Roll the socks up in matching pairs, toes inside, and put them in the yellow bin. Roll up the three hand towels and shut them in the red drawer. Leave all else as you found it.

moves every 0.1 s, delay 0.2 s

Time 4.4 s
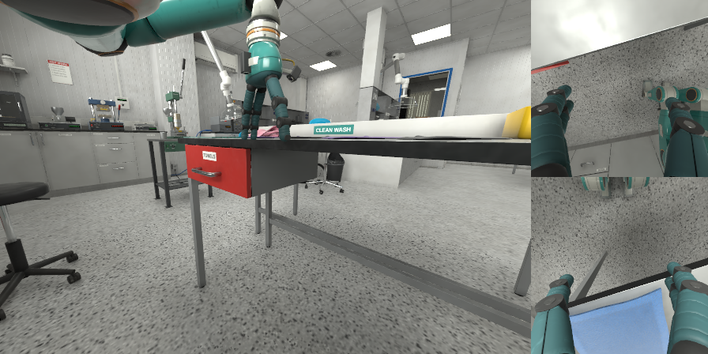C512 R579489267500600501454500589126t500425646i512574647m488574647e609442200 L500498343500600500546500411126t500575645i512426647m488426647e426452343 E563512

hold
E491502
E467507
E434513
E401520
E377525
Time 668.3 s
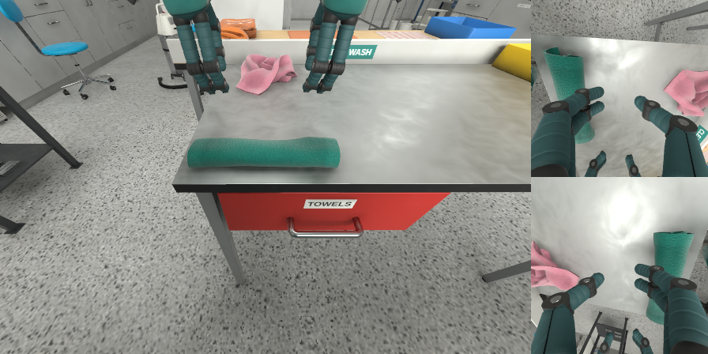C548 R521528334490596526500526403042t500470646i512529646m488529646e578431283 L481528335511596525500475597042t500530645i512471647m488471647e423432284 E500548

R504495520505500500500 L496496521505500500500
R503497515504500500500 L497497516504500500500
R502499508 L499498508
R501500502501500500500
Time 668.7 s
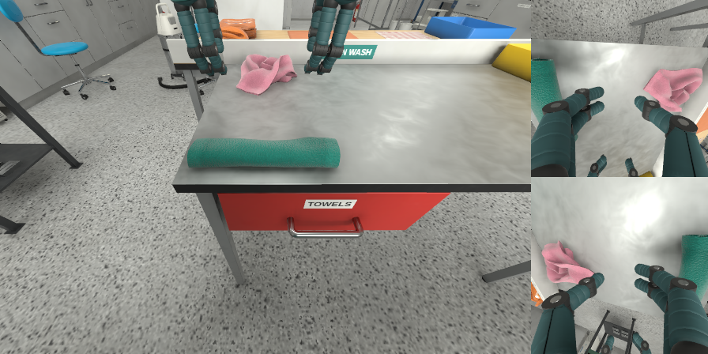C548 R523524346490593535500536407042t500470646i512529646m488529646e578432283 L479524347511593535501465594042t500530645i512471647m488471647e423433284 E500548

hold
R500500500
hold
B506505500
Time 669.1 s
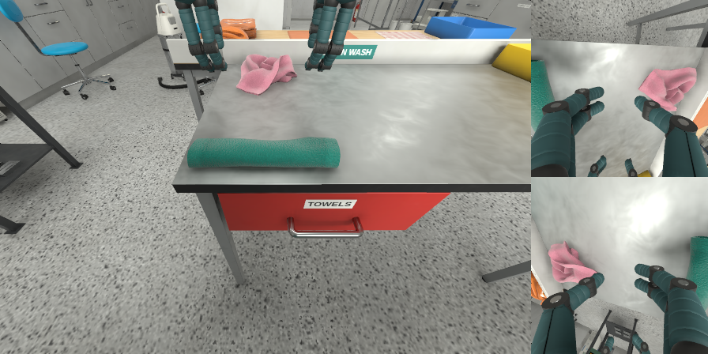C548 R523523348490592537500538407042t500470646i512529646m488529646e578432284 L479524349511592537501463593042t500530645i512471647m488471647e423433284 E500548

B516512500
B527520500
L496504504 B535526500
L498502503500500500500 B539530500
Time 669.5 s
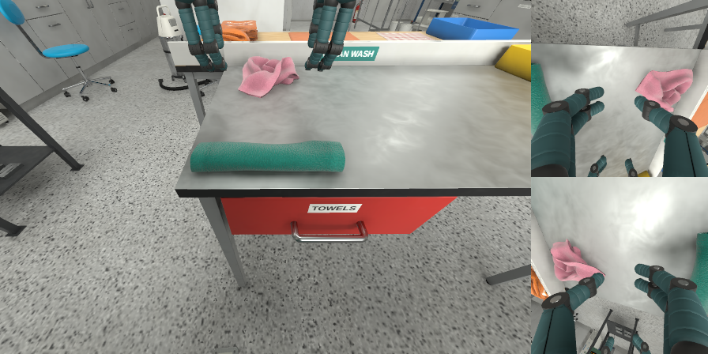C547 R523523348489592538500538408042t500470646i512529646m488529646e577432285 L479523349511592537501462593042t500530645i512471647m488471647e422433285 E500548

L499500501 B539530500
B535526500
B527520500
B517513500
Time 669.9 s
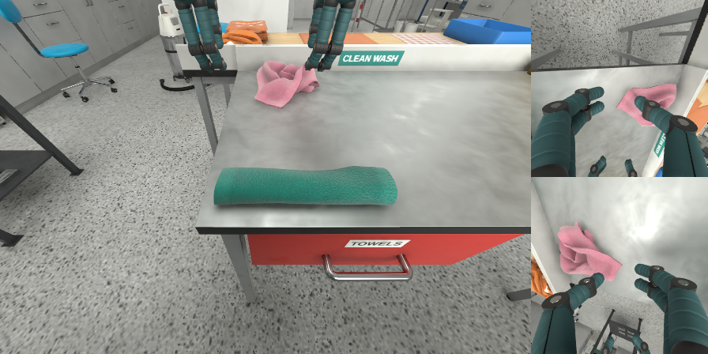C548 R523523348490592537500538407042t500470646i512529646m488529646e579432281 L478524349511592537501463593042t500530645i512471647m488471647e425433282 E500548

hold
hold
hold
hold
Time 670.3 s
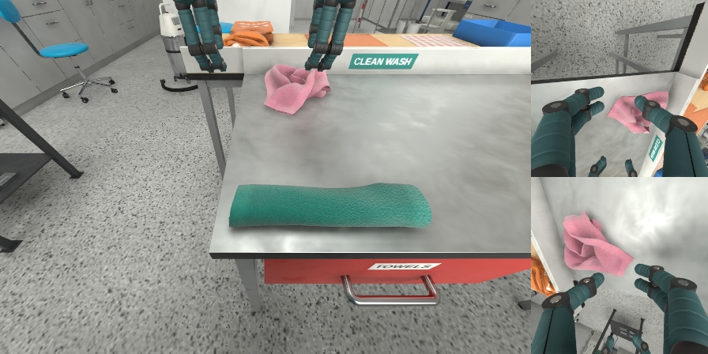C548 R523524348490592537500537407042t500470646i512529646m488529646e578432283 L478524349511592537501463593042t500530645i512471647m488471647e423433284 E500548

hold
hold
hold
hold
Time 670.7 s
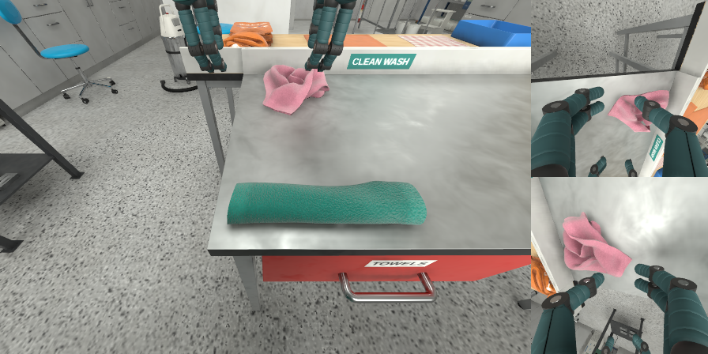C548 R523524348490592537500537407042t500470646i512529646m488529646e578432283 L478524349511592537501463593042t500530645i512471647m488471647e423433284 E500548

hold
hold
R495502504500502500500t500505500i500496500m500496500 L497499499500500498500t500506500i500495500m500495500
R490503508500505499500 L494497496499501497500t500514500i500487500m500487500
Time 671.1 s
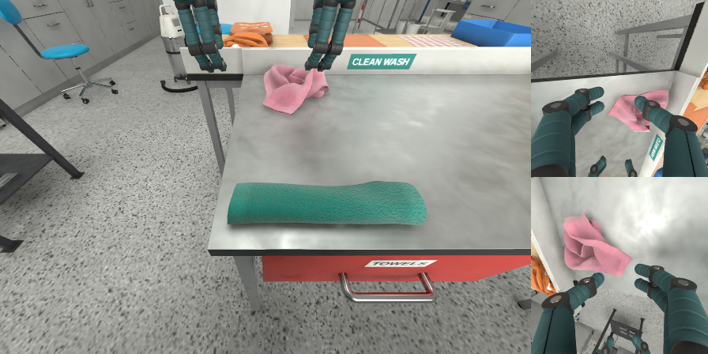C548 R523523348490592537500538407042t500470646i512529646m488529646e578432284 L478524349511592537501463593042t500530645i512471647m488471647e423433284 E500548

R485505512500507498500i500496500m500496500 L490495493499502495500i500487500m500487500
R483507514499509498500t500503499 L487495493499502494500
R482509515499510498500t500501500i500498500 L486495492498502493500
R484511514500510498500t500504499m500498500 L486494492498503493500
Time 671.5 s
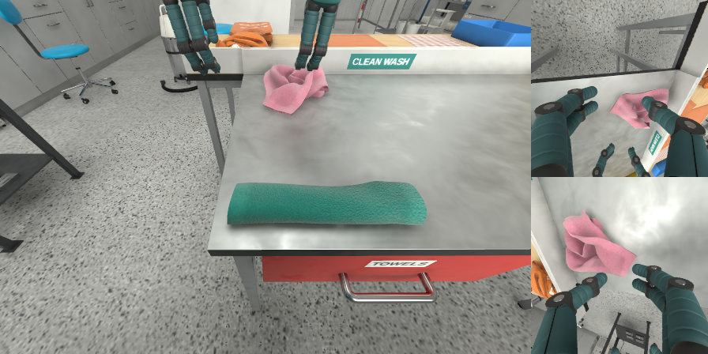C548 R519525352494592538493537407034t500474646i512525646m488525646e572435286 L475522347517592536500463593065t500542645i512460647m488460647e418433283 E500548

R486512513500510498500t500499500i500501500m500501500 L486494492498503493500
R488512512500511498500t500499500i500500501m500500501 L487494491498502493500
R490513511500510498500 L487494492498502493500
R491513509500510498500i500499500 L486495492498502493500
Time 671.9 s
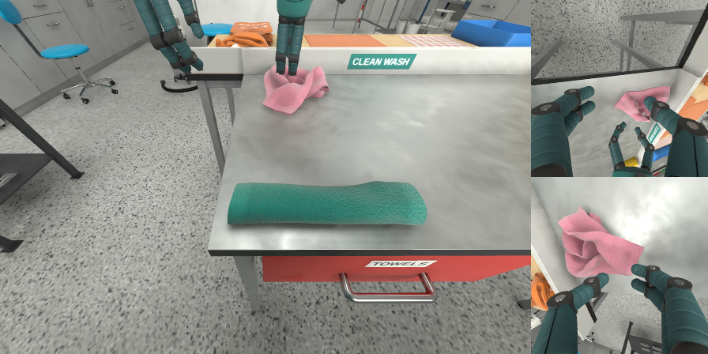C548 R512530358503593537480537409031t500476645i512524646m488524646e559442289 L470520344527591532500466594069t500544645i512457647m488457647e406434278 E500548

R493515508500510498500m500499500 L486495492498503493500
R495515507500510498500 L486494492498503492500
R498515506500510498500 L487494492498502492500e481505486
R499516505500509498500 L487494492498502493500
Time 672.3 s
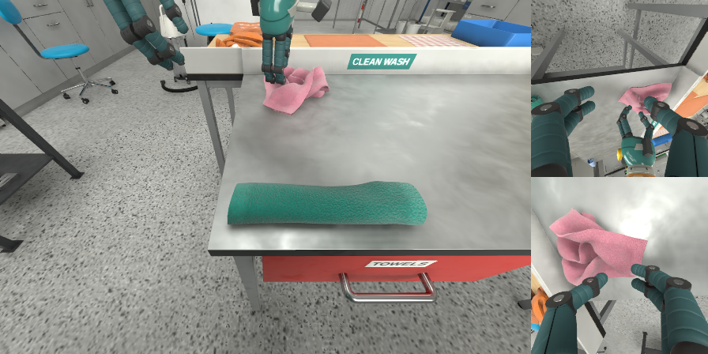C548 R509536362511593535467537413032t500475645i512524647m488524647e548452289 L464517340538588529500469595069t500544645i512457647m488457647e396437273 E500548

R501517504500508499500 L487495492498503493500
R503520502500507500500 L486496491498503493500
R503520502500506500500 L486494492499502493500
R502519502500505500500 L487494492499502493500
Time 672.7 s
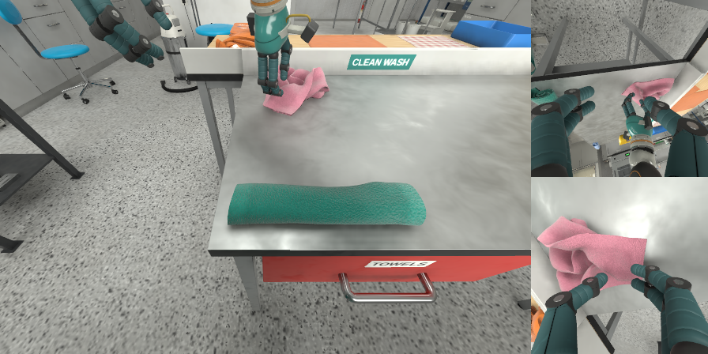C548 R509544364518593533456537418032t500475645i512524646m488524647e539463288 L458515336549584525500472596069t500544645i512457647m488457647e388440267 E500548

R501516501e490516496 L489496494498502494500
R501512500e496508498 L492497496499501496500
R500506498500499500500
R498501495499498501500
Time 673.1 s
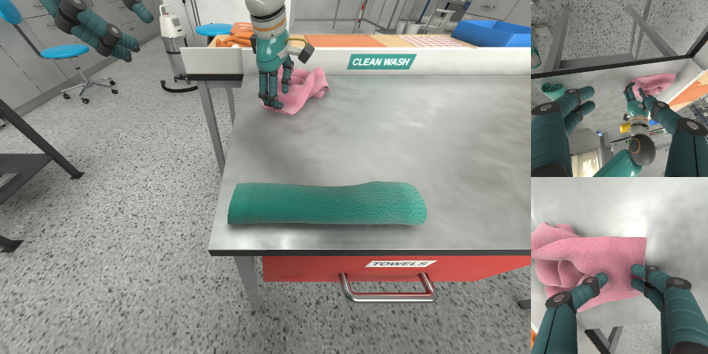C548 R510551365519593532452537421032t500475645i512524646m488524647e535472285 L453513333557579521500474597069t500544645i512457647m488457647e381443261 E500548

R498501492497498501500m500501500 L500501500
R497501490496497502500
R496501489496496502500
R496500489496497502500i500501500m500502500
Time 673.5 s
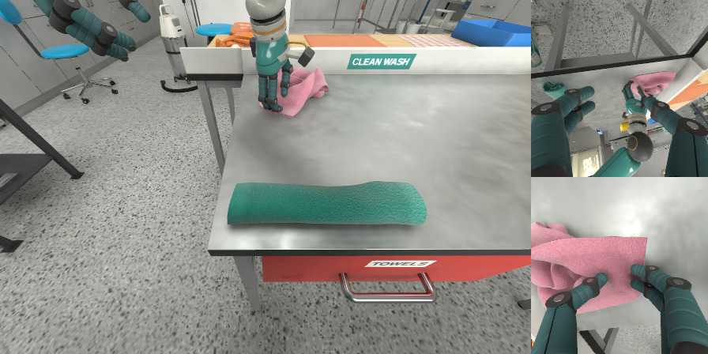C548 R509552362517594529454534418031t500475645i512523646m488523646e536471286 L453513333557579522500474596069t500544645i512457647m488457647e380444260 E500548

R496501488496497502500
R497501488496497503500m500502500
R497502489494497503500i500502501m500502501
R497502490492496504500
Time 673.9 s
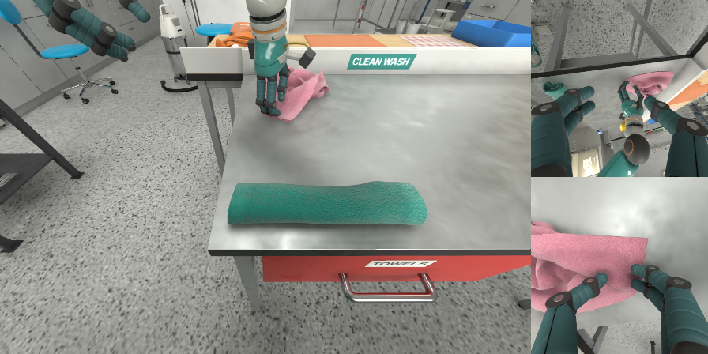C548 R508552358514596525456529415031t500475645i512523646m488523646e541467288 L453513333557579522500474596069t500544645i512457647m488457647e380444260 E500548

R497503489490496505500m500502501
R498503490488497505500
R498503493488497505500
R498504494491498504500
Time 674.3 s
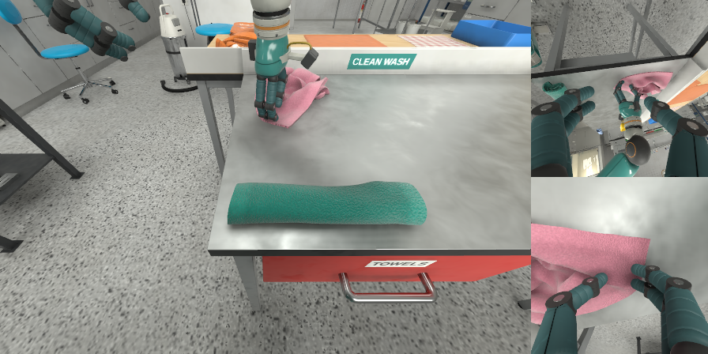C548 R506553352506599513460514409032t500475645i512524647m488524647e544467288 L453513333557579522500474596069t500544645i512457647m488457647e380444260 E500548

R499503496496499502500m500502500
hold
hold
L500500500
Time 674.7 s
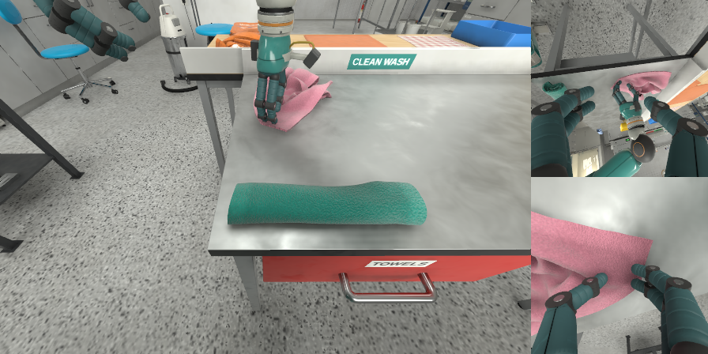C548 R505553350501600503462503407032t500475645i512524647m488524646e541472287 L453513333557579522500474596069t500544645i512457647m488457647e380444260 E500548

Rt500500501m500502501
hold
hold
hold
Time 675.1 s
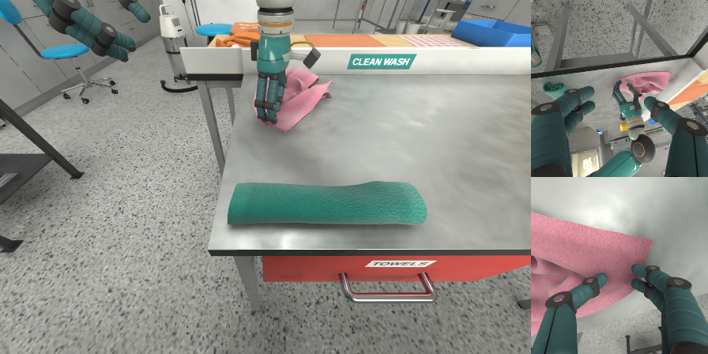C548 R505553350501600503462503407032t500475645i512524647m488524646e541472287 L453513333557579522500474596069t500544645i512457647m488457647e380444260 E500548

Ri500501500
R500502501498500500500t500506500i500494500m500495500
R500503500495500501500
R501503497495500502500m500494500e475519488
R500503496t500505500i500494500m500494500
Rt500505500i500494500m500495500e502501501
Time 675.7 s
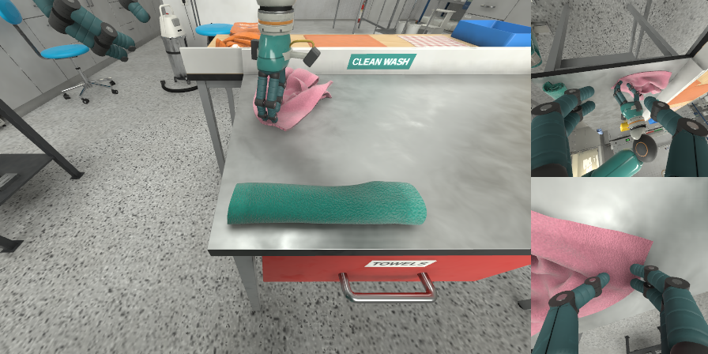C548 R505553351500600500462500407025t500479646i512521647m488521647e536476285 L453513333557579522500474596069t500544645i512457647m488457647e380444260 E500548

R500504498t500505500i500494500m500494500e507498504
Rt500504501i500494500m500494500e508497504
R500503498t500504501i500494500m500494500
Rt500504501i500494500m500494500
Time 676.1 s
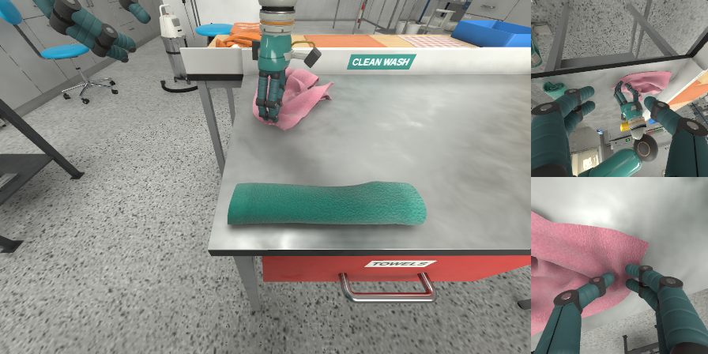C548 R505553350499600498462498407013t500485645i512515647m488515647e535477285 L453513333557579522500474596069t500544645i512457647m488457647e380444260 E500548

R499503498500500500500t500505500i500493499m500494499
Rt500505500i500493499m500494499
R499503498t500499500i500493499m500493499
R500503498t500499499i500493499
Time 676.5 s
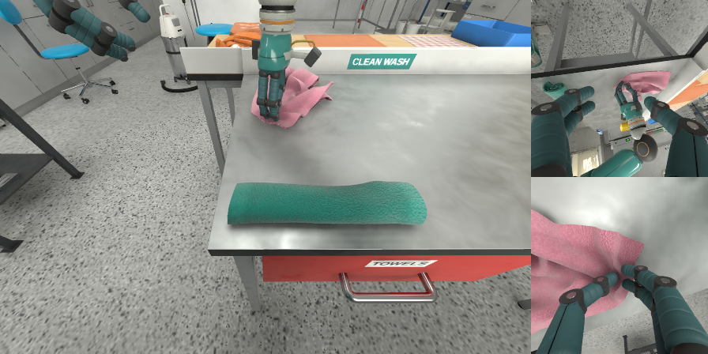C548 R505553350499600499462499407004t500489646i512510647m488510647e537475286 L453513333557579522500474596069t500544645i512457647m488457647e380444260 E500548

Rt500500499i500493499m500493499
R501503501500500499500i500494499m500493499
R502503502t500504499i500496498m500496498
Rt500508498i500494497m500494497
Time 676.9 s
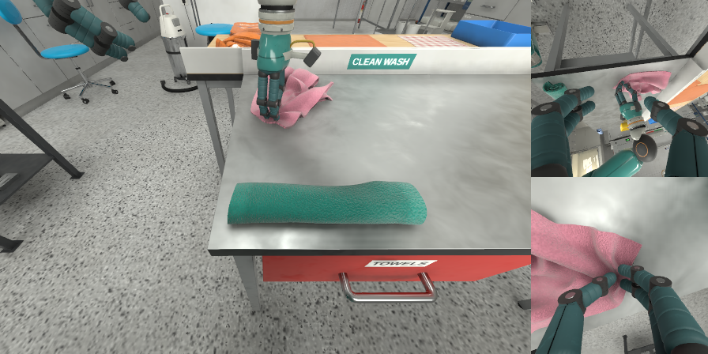C548 R505553349499600499462498407002t500487646i512506648m488507648e539474286 L453513333557579522500474596069t500544645i512457647m488457647e380444260 E500548

Rt500512496i500491496m500492496
R501503500500500500500i500491496
hold
hold
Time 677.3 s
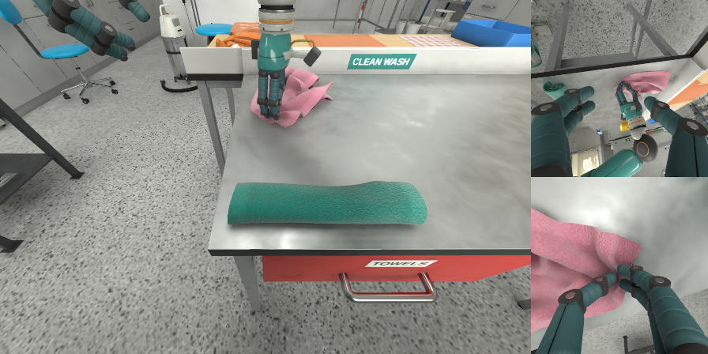C548 R505553350500600499462499407001t500487646i512505648m488506648e537475286 L453512333557579522500474596069t500544645i512457647m488457647e380444260 E500548

R501498500501500500500
R501491499501499499500
R501482499502499499500
R500475498502498499500
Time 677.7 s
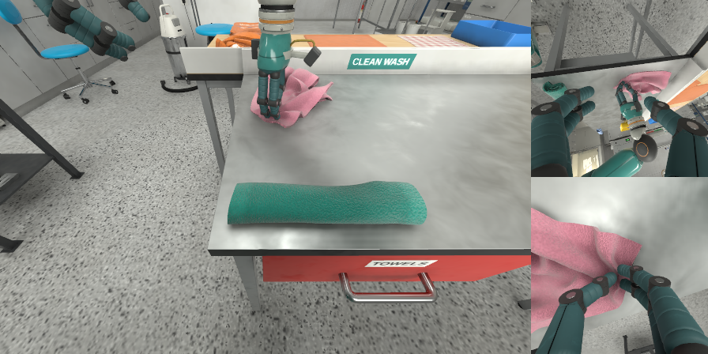C548 R505552350499600499463499407001t500488646i512505648m488507648e539473287 L453513333557579522500474596069t500544645i512457647m488457647e380444260 E500548

R501473496502498499500
R501475495502497499500
R501475495503497500500
R500475494502496500500
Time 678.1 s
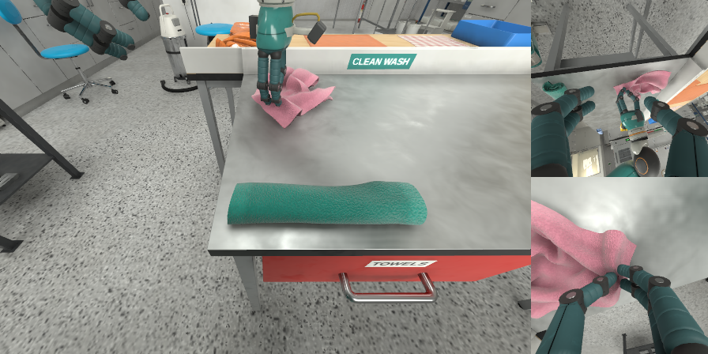C548 R505543348501600502465503406001t500488646i512505648m488507648e547463289 L453512333557579522500474596069t500544645i512457647m488457647e380444260 E500548

R501474493502496499500
R501475492502496499500e510475498
R501475492502495499500e509474497
R501475492502495500500
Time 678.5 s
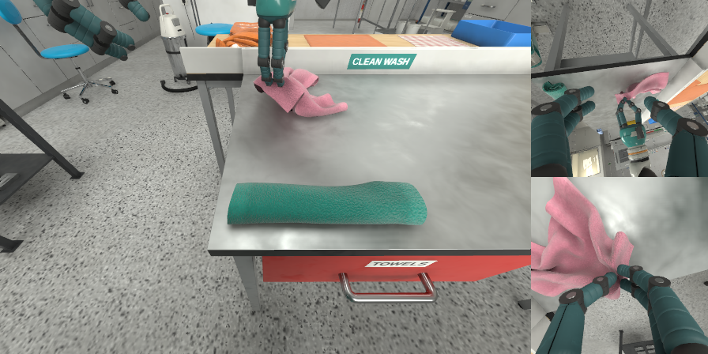C548 R506532346502600507470507405001t500488646i512505648m488507648e554452290 L453512333557579522500474596069t500544645i512457647m488457647e380444260 E500548

R501476492502496500500
R501474493502496499500
R501475492502496499500
R501475492502496499500
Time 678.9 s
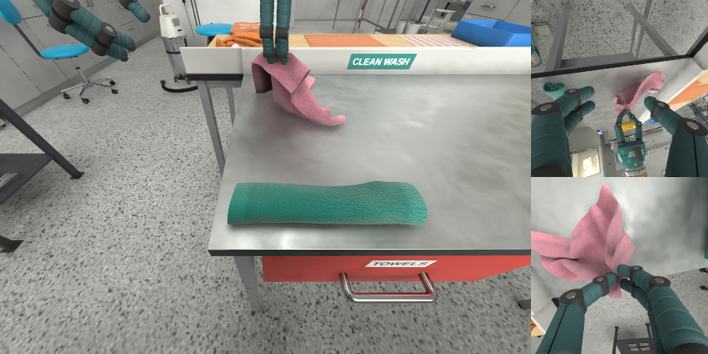C548 R506521342502599510477511403001t500488646i512505648m488507648e559442288 L453513333557579522500474596069t500544645i512457647m488457647e380444260 E500548

R501475493502496499500e506479493
R501475493502496500500
R501475493503495500500
R501475493503495499500
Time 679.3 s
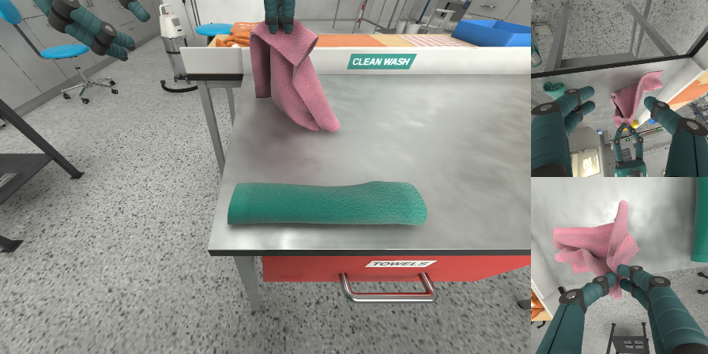C548 R507510339503599514483514403001t500488646i512504648m488507648e562433286 L453512333557579522500474596069t500544645i512457647m488457647e380444260 E500548

R501475494503496499500
R501475493502496500500m500491496
R501474493502496500500e507483491
R501475493503496500500e506482491
